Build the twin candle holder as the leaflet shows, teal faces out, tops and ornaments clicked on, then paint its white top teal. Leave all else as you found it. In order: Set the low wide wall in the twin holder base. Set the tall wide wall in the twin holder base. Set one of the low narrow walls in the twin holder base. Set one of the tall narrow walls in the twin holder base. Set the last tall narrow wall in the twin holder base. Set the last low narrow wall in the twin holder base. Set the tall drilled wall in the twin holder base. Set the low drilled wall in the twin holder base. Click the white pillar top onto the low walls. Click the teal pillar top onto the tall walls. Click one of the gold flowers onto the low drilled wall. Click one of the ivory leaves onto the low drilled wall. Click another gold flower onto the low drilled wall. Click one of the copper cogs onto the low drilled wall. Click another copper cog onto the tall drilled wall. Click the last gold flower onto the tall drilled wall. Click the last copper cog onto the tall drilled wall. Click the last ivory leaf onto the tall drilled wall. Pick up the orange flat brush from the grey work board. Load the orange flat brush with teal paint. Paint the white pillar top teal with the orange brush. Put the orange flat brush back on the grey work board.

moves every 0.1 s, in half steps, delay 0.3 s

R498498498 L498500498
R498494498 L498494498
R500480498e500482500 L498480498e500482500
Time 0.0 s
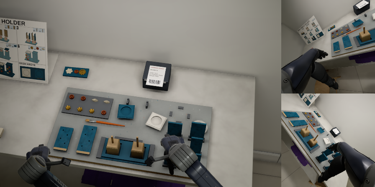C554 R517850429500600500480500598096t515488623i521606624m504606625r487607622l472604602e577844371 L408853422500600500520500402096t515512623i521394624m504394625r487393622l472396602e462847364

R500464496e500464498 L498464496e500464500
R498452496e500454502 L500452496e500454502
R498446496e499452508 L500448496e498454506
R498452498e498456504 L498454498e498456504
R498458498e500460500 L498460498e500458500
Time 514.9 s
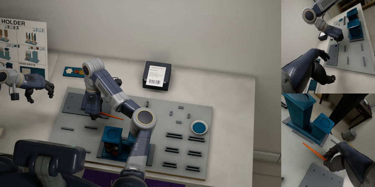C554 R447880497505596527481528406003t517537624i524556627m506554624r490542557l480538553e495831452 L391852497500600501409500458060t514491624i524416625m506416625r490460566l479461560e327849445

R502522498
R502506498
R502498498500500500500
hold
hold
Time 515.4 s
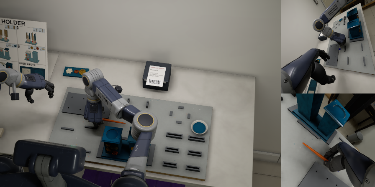C554 R448893497503595531491531405003t517537624i524556627m506554624r490542557l480538553e496837452 L391852497500600501409500458060t514491624i524416625m506416625r490460566l479461560e327849445

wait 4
R502512498
R502524498
R502522498
R502514498
R502506498
hold
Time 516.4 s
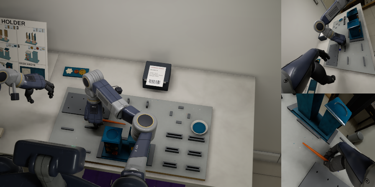C554 R447895497503595531491531405003t517537624i524556627m506554624r490542557l480538553e496838452 L391852497500600501409500458060t514491624i524416625m506416625r490460566l479461560e327849445

hold
Rt502522491i497488496m499491495l500500501
Rt500499500i500499500m500499500l500500501
Rt500499500i500501500m500501500l501500500
Rt500498500i500502500m500502500l501500500
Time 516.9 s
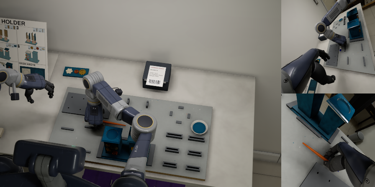C554 R448897497503595531491531405003t517537624i524556627m506554624r490542557l480538554e495839452 L391852497500600501409500458060t514491624i524416625m506416625r490460566l479461560e327849445

Rt500498499i500504499m500504499
Rt500494500i500511500m500508500r500500502l500500501
Rt499494500i499508499m500508501r500500504l500500502
R502500498t499497500i499504499r500499503l500501504
Rm500504501r501497504
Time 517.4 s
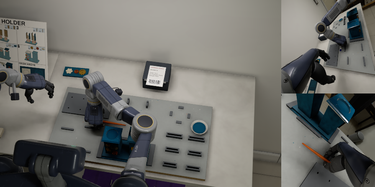C554 R448897497503595531491531405010t517533624i524559626m506558624r490542557l479538554e495839452 L391852497500600501409500458060t514491624i524416625m506416625r490460566l479461560e327849445

Rr500498504l501500502
R502492498m500504501r500499503l501500502
R502476498r500500502
R502460498r500500502l500501501
R501456496m500499500l500501501
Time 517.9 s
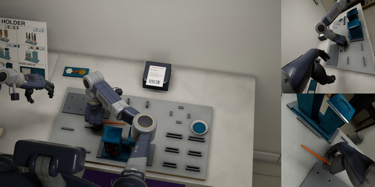C554 R448897497503595531491531405020t516529624i524565625m506563625r490539563l479538558e495839452 L391852497500600501409500458060t514491624i524416625m506416625r490460566l479461560e327849445

R501458496r500501501
R502464498m500498500r500501501
R502476498
R502488498
hold
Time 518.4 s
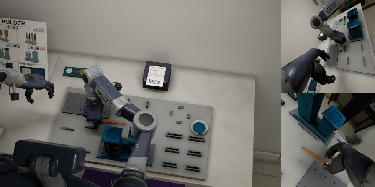C554 R448887497503595531491531405021t516529624i524565625m506565625r490540565l479539560e496835452 L391852497500600501409500458060t514491624i524416625m506416625r490460566l479461560e327849445

hold
R511492496500508502500t499495501i500505500m500505500e510492500
R523482494500518502500t499487501i500513500m500514500
R537474491499528504500t500481500i500519500m500519500
R542472488497534507500
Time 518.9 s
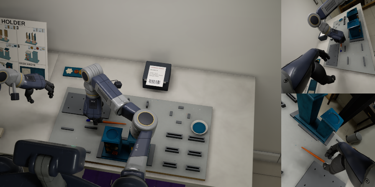C554 R448885497503595531490531405021t516529624i524565625m506564626r490540566l479539560e496834452 L391852497500600501409500458060t514491624i524416625m506416625r490460566l479461560e327849445

R546472487497538507500
R548472487499538506500t500497500i500502500
R550472486499536506500e559496477
R550474484497536507500
R550474484497538507500
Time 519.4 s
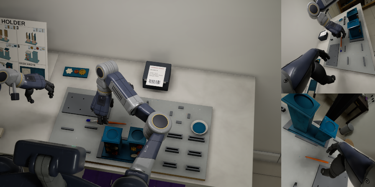C554 R458878495507596528461529412059t515510624i524584625m506584626r490540566l479539560e508833449 L391852497500600501409500458060t514491624i524416625m506416625r490460566l479461560e327849445

R550476484499538506500
R550476484499538506500
R548476483497536507500e547502467
R550478482497536507500e546500465
R549478481499538506500e547502460
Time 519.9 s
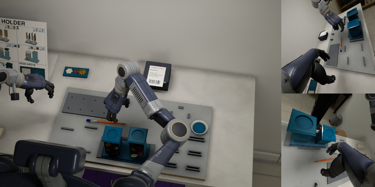C554 R472871492511597524431525431060t515509624i524584625m506584626r490540566l479539560e524833442 L391852497500600501409500458060t514491624i524416625m506416625r490460566l479461560e327849445

R549478481499538506500e545502459
R549478481497536507500
R549480479497536507500
R549480479499538506500
R548480477499538506500
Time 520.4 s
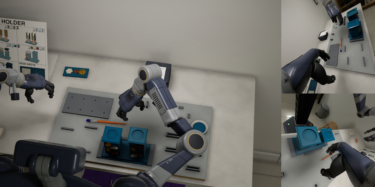C554 R486865487512598518410519460060t515509624i524584625m506584626r490540566l479539560e537834431 L391851497500600501409500458060t514491624i524416625m506416625r490460566l479461560e327849445

R548480477497536507500e533500451
R548480475497536507500
R548482473497538505500
R548484473499538504500
R548484473499536506500
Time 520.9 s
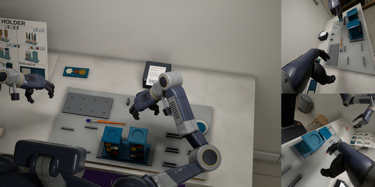C554 R499860481511599512401512493060t515509624i524584625m506584626r490540566l479539560e548835418 L391852497500600501409500458060t514491624i524416625m506416625r490460566l479461560e327849445

R547484471497536507500e522498445
R545484469497538507500
R545486467499538506500
R544488465499536506500
R542488464499536504500
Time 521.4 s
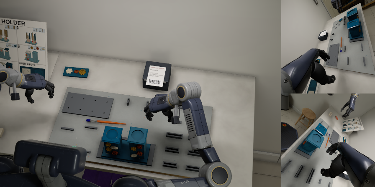C554 R512855474509599506405507529060t515509624i524584625m506584626r490540566l479539560e555836403 L392852497500600501409500458060t514491624i524416625m506416625r490460566l479461560e327849445

R542488464497538505500
R542490462497538507500e506504436
R539494460499536506500e503502438
R535496459499534504500e501502439
R529496460497532505500
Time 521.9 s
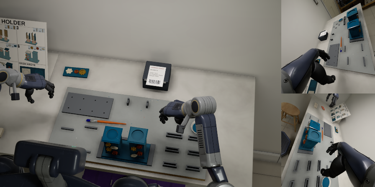C554 R524852464505600502421503561060t515509624i524584625m506584626r490540566l479539560e559838387 L392851497500600501409500458060t514491624i524416625m506416625r490460566l479461560e327849445

R523496469499524504500
R515498481500516502500
R506498489500508502500
hold
hold
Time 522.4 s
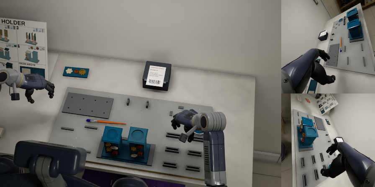C554 R533851455500600500441500581060t515509624i524584625m506584626r490540566l479539560e559839371 L392851497500600501409500458060t514491624i524416625m506416625r490460566l479461560e327849445

hold
hold
hold
R498500498
hold
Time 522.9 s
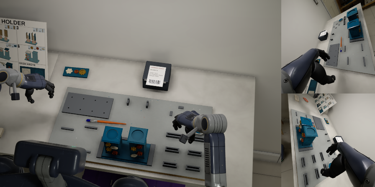C554 R533851454499600500443500582060t515509624i524584625m506584626r490540566l479539560e559840369 L392851497500600501409500458060t514491624i524416625m506416625r490460566l479461560e327849445

hold
hold
hold
hold
hold
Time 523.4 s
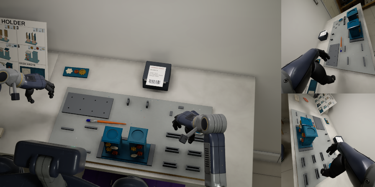C554 R533851454499600500443500582060t515509624i524584625m506584626r490540566l479539560e559840369 L392851497500600501409500458060t514491624i524416625m506416625r490460566l479461560e327849445

done
